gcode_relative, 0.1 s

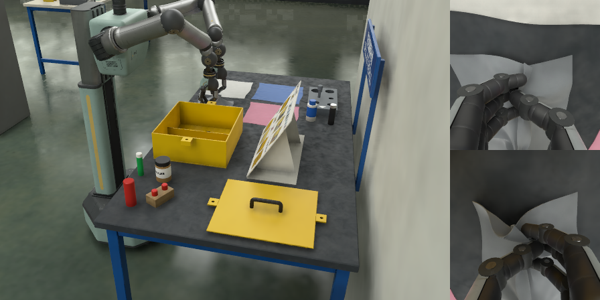R 496 -24 54, 0 -1 -100, -100 5 0, 0, tips 0 13 138, 23 5 142, 0 24 148, -23 6 142. L 508 131 58, 1 0 -100, 100 -5 1, 0, tips 0 -10 139, 23 -7 141, 0 -19 150, -23 -9 143. Base. Camera 969 -1943 912, -17 85 -49, 98 21 1

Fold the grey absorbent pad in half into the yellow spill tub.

T1 G91 G1 X0.2 Y0.6 Z16.2
T2 G91 G1 X-0.2 Y0.7 Z16.2
